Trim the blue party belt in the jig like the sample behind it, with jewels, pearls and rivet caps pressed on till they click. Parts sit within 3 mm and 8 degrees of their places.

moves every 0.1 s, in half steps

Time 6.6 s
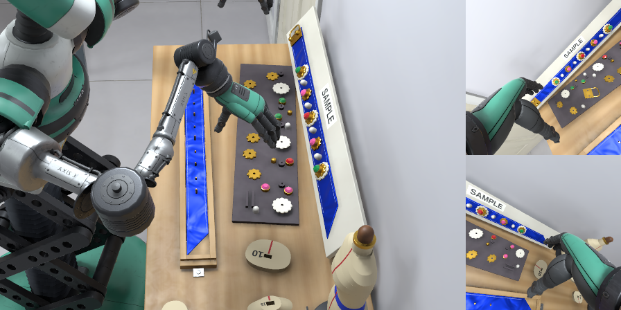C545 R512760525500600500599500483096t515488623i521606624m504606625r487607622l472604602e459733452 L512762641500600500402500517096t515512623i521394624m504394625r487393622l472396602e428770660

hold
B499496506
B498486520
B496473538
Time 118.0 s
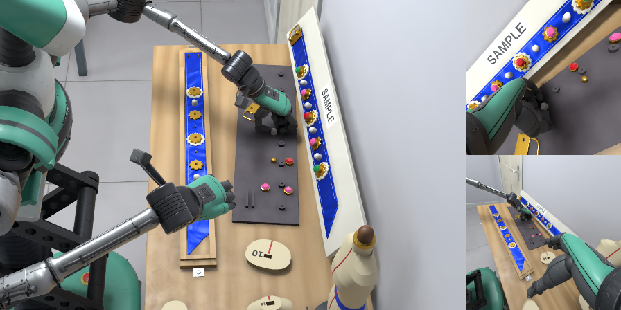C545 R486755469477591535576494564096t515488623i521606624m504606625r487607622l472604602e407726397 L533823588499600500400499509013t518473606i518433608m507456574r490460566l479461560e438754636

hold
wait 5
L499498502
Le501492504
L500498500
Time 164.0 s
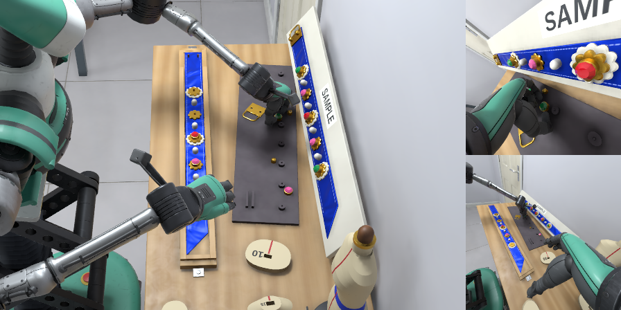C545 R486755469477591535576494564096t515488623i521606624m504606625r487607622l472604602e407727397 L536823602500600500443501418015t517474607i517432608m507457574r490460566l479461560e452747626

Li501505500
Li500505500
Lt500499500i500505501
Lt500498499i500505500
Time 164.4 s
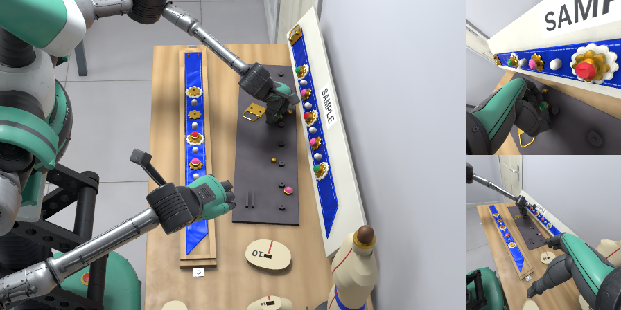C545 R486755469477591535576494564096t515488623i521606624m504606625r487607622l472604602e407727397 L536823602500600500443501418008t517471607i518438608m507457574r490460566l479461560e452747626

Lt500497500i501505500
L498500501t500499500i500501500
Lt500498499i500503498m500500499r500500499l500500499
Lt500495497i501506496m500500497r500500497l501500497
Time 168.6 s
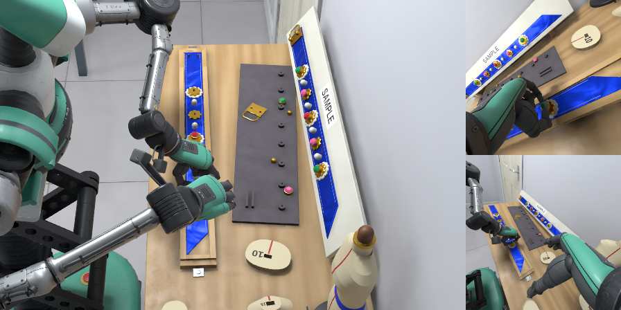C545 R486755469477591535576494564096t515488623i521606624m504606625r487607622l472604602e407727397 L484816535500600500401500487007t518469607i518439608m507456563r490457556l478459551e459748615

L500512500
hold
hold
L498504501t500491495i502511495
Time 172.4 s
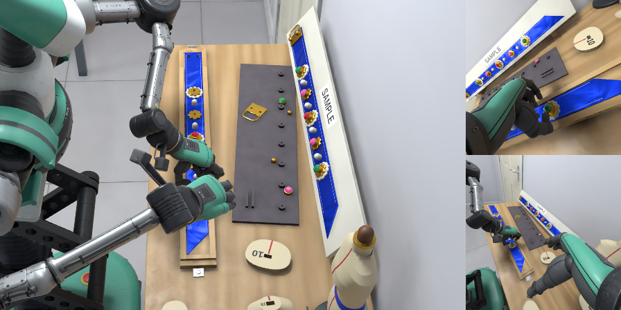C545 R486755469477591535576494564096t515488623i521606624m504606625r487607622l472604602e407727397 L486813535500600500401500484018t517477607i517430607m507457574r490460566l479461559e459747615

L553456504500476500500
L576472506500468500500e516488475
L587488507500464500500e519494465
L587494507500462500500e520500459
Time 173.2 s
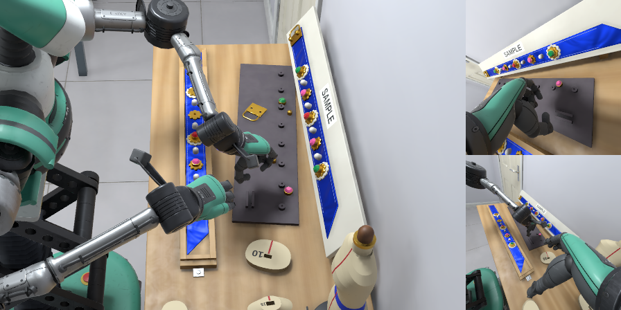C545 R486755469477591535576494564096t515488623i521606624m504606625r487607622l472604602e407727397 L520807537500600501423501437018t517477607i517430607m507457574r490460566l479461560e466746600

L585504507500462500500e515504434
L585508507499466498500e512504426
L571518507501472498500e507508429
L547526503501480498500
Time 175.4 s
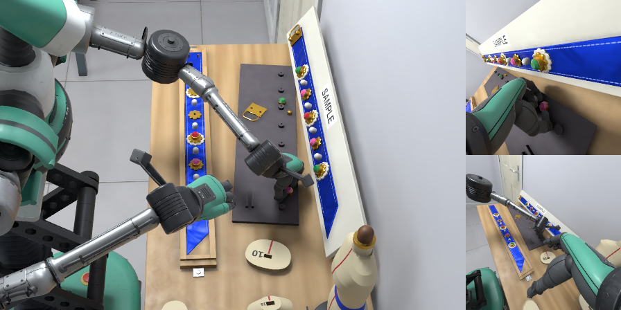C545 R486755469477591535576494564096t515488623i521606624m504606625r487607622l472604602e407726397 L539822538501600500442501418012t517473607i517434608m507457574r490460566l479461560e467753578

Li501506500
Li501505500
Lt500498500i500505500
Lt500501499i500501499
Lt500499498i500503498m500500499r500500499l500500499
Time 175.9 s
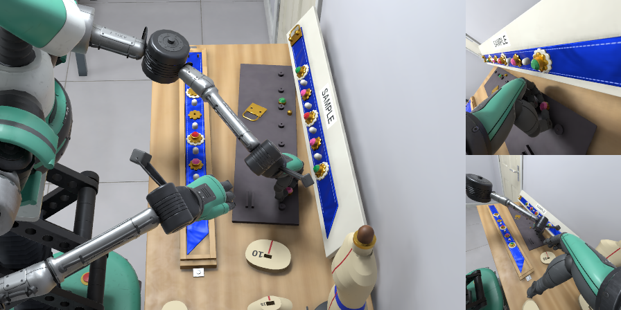C545 R486755469477591535576494564096t515488623i521606624m504606625r487607622l472604602e407726397 L539822538501600500442501418008t517471607i518439608m507457574r490460566l479461560e467753578

Lt500495497i501505497m500500497r500500497l500500497
Lt500493497i501507497l501500497
L498496501m500500497r500500497
L498488501t501493497i502509496m500500497r500500497l501499498
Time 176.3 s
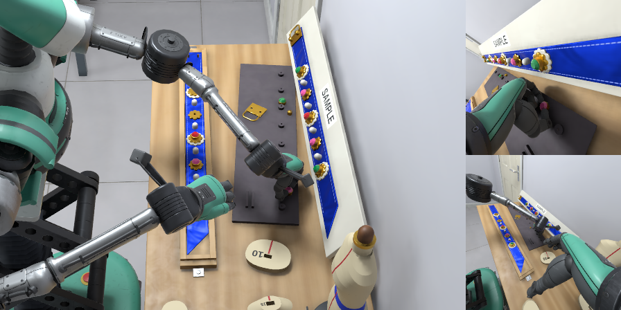C545 R486755469477591535576494564096t515488623i521606624m504606625r487607622l472604602e407726397 L539822538501600500442501418007t518470606i518439608m507457571r490460563l479461557e467753578

L500476500m500500497l500500498
L500462500m500500497r500500497l500500498
L491448511500502500500m500500497r500500497l500500498
L474436526e505466563
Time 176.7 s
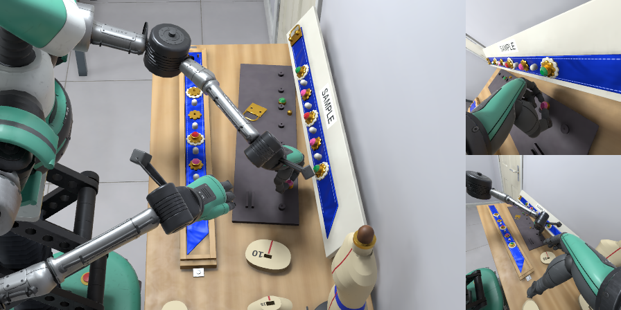C545 R486755469477591535576494564096t515488623i521606624m504606625r487607622l472604602e407726397 L538815539501600500442501419006t518469607i519439608m507457567r490460560l479460554e467750582

L457442547500504500500m500500497r500499498l500499498
L441462564501504502500
L431484573501504502500
L428494576501506502500m500499498r499499499l500499498
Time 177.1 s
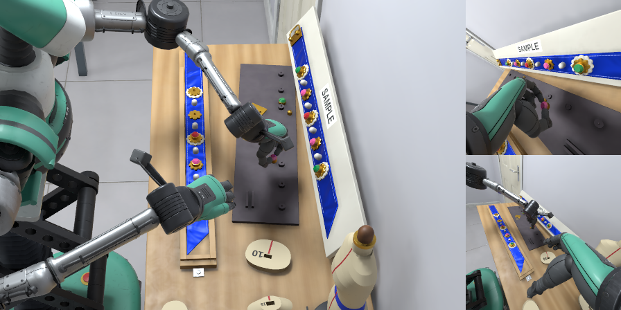C545 R486755469477591535576494564096t515488623i521606624m504606625r487607622l472604602e407727397 L527806551501600501440501420006t518469607i519439608m507457564r491459558l479459552e465746602

L428500576501506502500e457492599
L428500576501506502500e452488595
L426500577501506502500m500499499r500499499e444488590
L427502579501506502500e437490586
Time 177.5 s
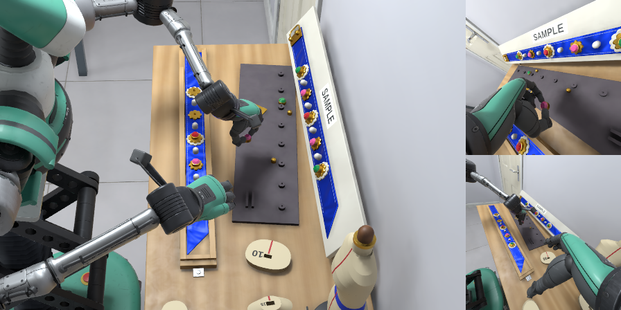C545 R486755469477591535576494564096t515488623i521606624m504606625r487607622l472604602e407727397 L512806568501600500436501423007t518469607i519439608m507456563r490459557l478458551e455744623

L427500579501506502500e429490580
L426502577e424488576
L428500576501504502500
L428500576501506502500
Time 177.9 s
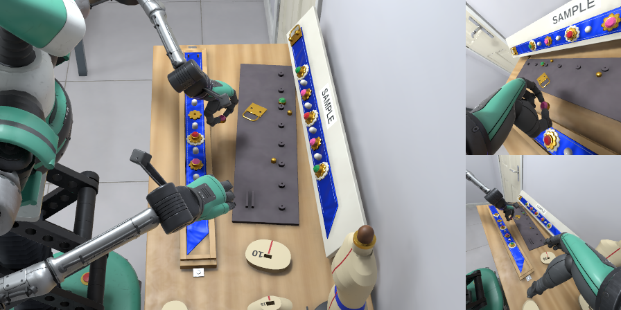C545 R486755469477591535576494564096t515488623i521606624m504606625r487607622l472604602e407727397 L496806584501600500433501426007t518469607i519439608m507455562r490458556l478458551e439741640

L431502573
L436504568500504500500
L449506554
L465510537501502502500
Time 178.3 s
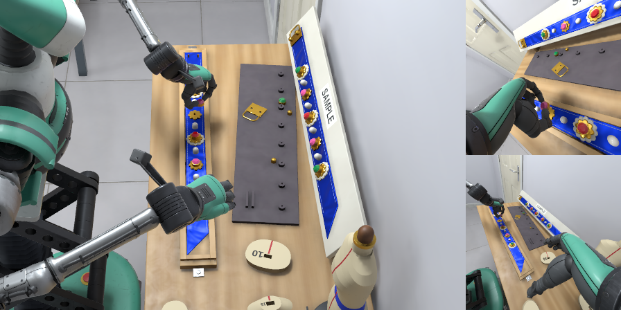C545 R486755469477591535576494564096t515488623i521606624m504606625r487607622l472604602e407727397 L483807599501600500431500428007t518469607i519439608m507455562r490458556l478458551e418739650

L479516522
L493518510
L499516502
L500514500
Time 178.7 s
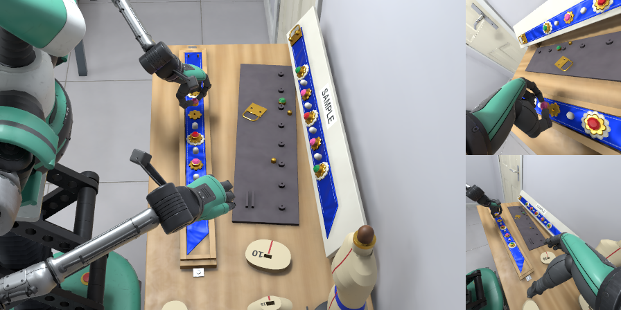C545 R486755469477591535576494564096t515488623i521606624m504606625r487607622l472604602e407727397 L480810601500600500430500428007t518469607i519439608m507455562r490458556l478458551e415739651

L500510500
hold
hold
L500500500
hold
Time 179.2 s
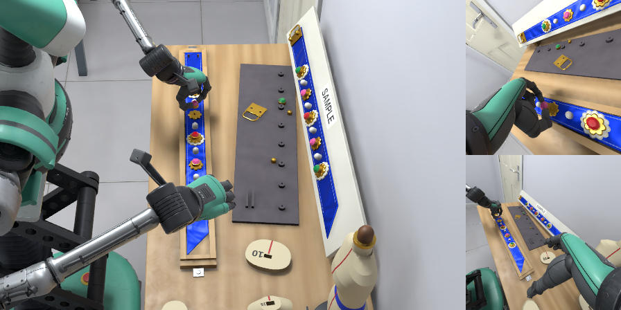C545 R486755469477591535576494564096t515488623i521606624m504606625r487607622l472604602e407727397 L481812601500600500430500428007t518469607i519439608m507455562r490458556l478458551e415739651

L500508500
L500520500
L500528500
L500524500
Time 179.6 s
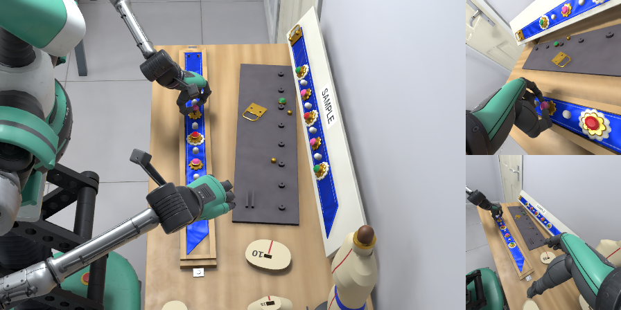C545 R486755469477591535576494564096t515488623i521606624m504606625r487607622l472604602e407727397 L481816602500600500430500428007t518469607i519439608m507455562r490458556l478458551e416741650

L500518500
L500514500
L500510500
hold
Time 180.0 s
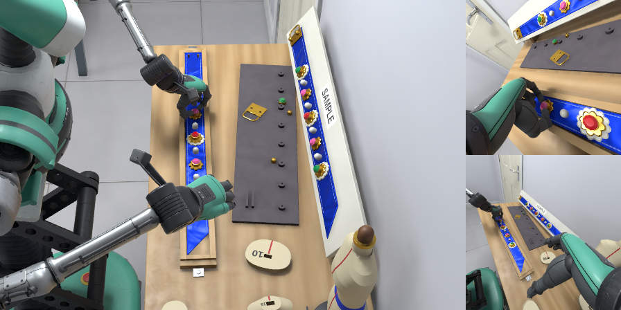C545 R486755469477591535576494564096t515488623i521606624m504606625r487607622l472604602e407727397 L481819601500600500430500428007t518469607i519439608m507455562r490458556l478458551e417742650

hold
L500504500t500491495i502512494m500500501r500499500l500500501
L500506500t501482490i503519488m500500502r500499501
L500510500t502475484i505526481
L500516500t503474484
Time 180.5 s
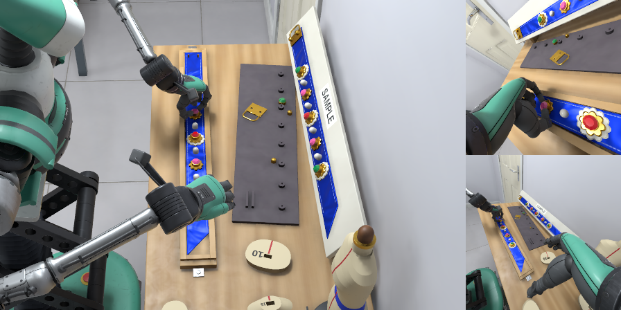C545 R486755469478591535576494564096t515488623i521606624m504606625r487607622l472604602e407727397 L481819601500600500430500428007t518469607i519439608m507455564r490457557l478458552e417742650

L498522501t503473483i505527480m500500499r500500499
L499528502e510502497
L501530502l500500499
L501532502
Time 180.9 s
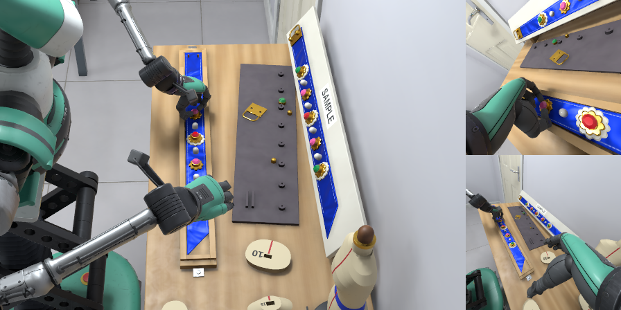C545 R485755469478591535576494564096t515488623i521606624m504606625r487607622l472604602e407727397 L480820601501600500430501428007t517469606i518438607m507455563r490457556l478458551e418741650

hold
L505504503500500500500
Lt504474485i506528483
hold
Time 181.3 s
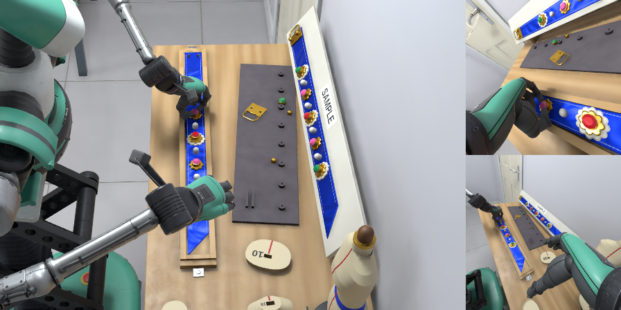C545 R486755469477591535576494564096t515488623i521606624m504606625r487607622l472604602e407727397 L481819601501600500430501428007t517469606i518438608m507455563r490457556l478458551e417742650

hold
hold
L503506503
L502504501t504474483i507528480
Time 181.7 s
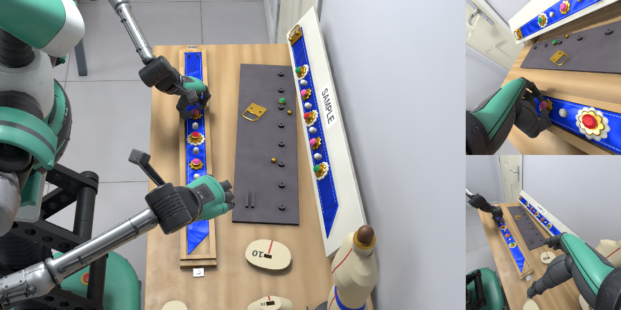C545 R486755469478591535576494564096t515488623i521606624m504606625r487607622l472604602e407727397 L481819601502600500430501428007t517469607i518438608m507455563r490457556l478458551e417741650

R502502501 L501502502
hold
L501500502t503477487i505524484
Lt501490495i502511495
Lt500500499i500499500
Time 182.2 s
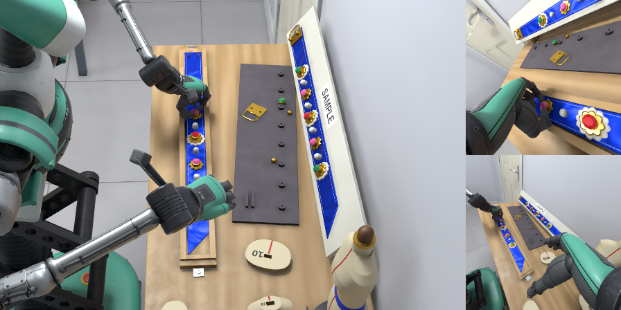C545 R486755469477591535576494564096t515488623i521606624m504606625r487607622l472604602e407727397 L481819601501600500430501428007t517469607i518439609m507455563r490457556l478458551e417741650

Lt500501500
Lt500502500i500497500
Lt500503500i500497500
Lt499505500i499495499m500500501
Lt499511499i499491499m500501505r500502503l500501501
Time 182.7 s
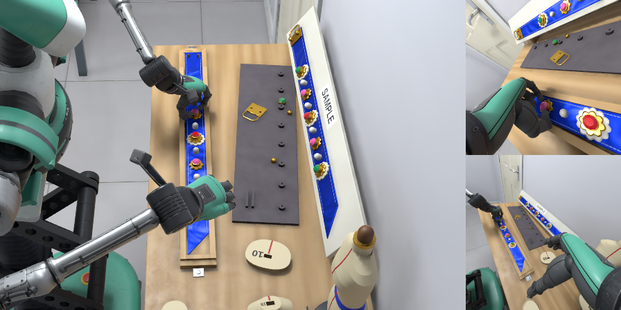C545 R486755469477591535576494564096t515488623i521606624m504606625r487607622l472604602e407727397 L481819601501600500430501428012t517472607i518435608m507455563r490457556l478458551e417741650

Lt498513502i498487499m500502507r500502506l501502505
Lt499509501m500501507r500501504l501501504
Lm500500506r500500503l501502504
Lt500501499r500500502l501501505
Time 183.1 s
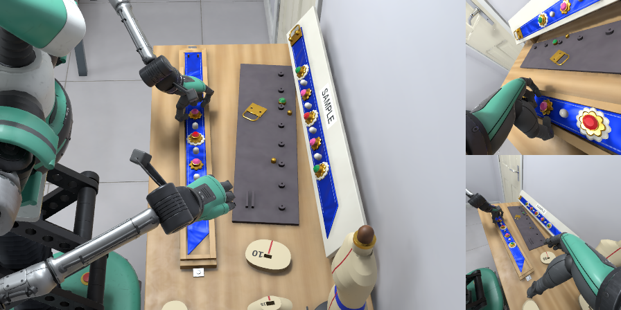C545 R486755469477591535576494564096t515488623i521606624m504606625r487607622l472604602e407727397 L481819601501600500430501428030t516484608i516422607m507457572r490459561l478460555e417741650

hold
Lm499500501r500500502
Lr500500502
Lm500500501r500500502
Lr500500502
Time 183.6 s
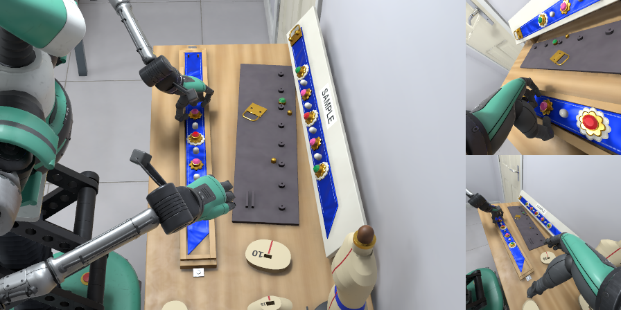C545 R486755469477591535576494564096t515488623i521606624m504606625r487607622l472604602e407727397 L481819601501600500430501428030t516485607i516422607m506456574r490459565l479461559e417741650

L500490500
L500476500500498500500
L506466500500486500500
L513462503498474501500
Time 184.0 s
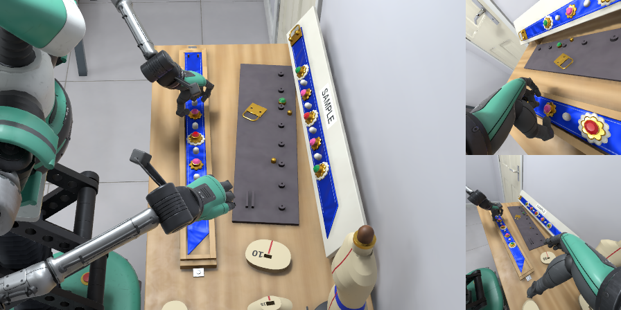C545 R486755469477591535576494564096t515488623i521606624m504606625r487607622l472604602e407727397 L482814601501600500435501424030t516485607i516422607m506456574r490459566l479461559e417741650

L522468504498466501500
L531478506501464502500
L533486505501462502500
L533490505500462500500
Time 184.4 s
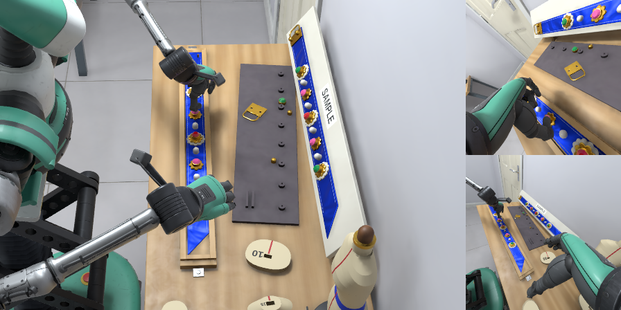C545 R486755469477591535576494564096t515488623i521606624m504606625r487607622l472604602e407727397 L488810603501600500459500409030t516485607i516422607m506456574r490459566l479461559e426741647

L529494506500464500500e542500480
L529496506500464500500
L529496506500464500500
L529498506500464500500
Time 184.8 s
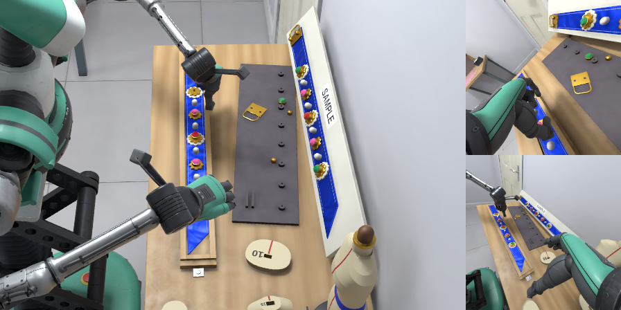C545 R486755469477591535576494564096t515488623i521606624m504606625r487607622l472604602e407727397 L494809604501600500485500401030t516485607i516422607m506456574r490459566l479461559e434742642

L529500506500464500500
L529500506500464500500
L527500507501464502500
L526500505501464502500
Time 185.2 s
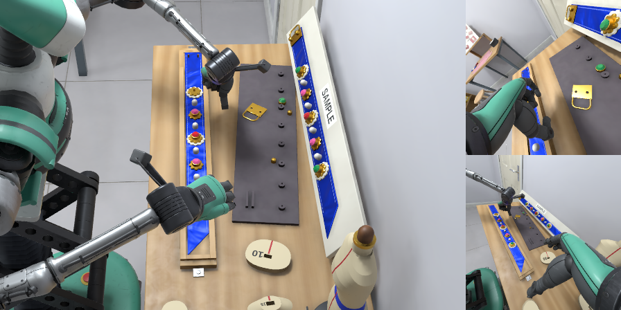C545 R486755469477591535576494564096t515488623i521606624m504606625r487607622l472604602e407727397 L501809606500600500512500401030t516485607i516422607m506456574r490459566l479461559e441744637

L526500505500464500500
L527500507500464500500
L529500506500464500500e530502473
L529500506500464500500e531494470
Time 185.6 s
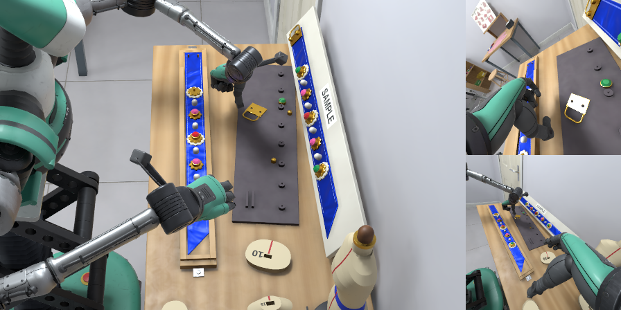C545 R486755469477591535576494564096t515488623i521606624m504606625r487607622l472604602e407727397 L507809607500600500538500408030t516485607i516422607m506456574r490459566l479461559e447746631

L529500506502464499500e531490469
L531500506502464499500e532486466
L531502506500464500500e533488464
L533502507500464500500e531494462
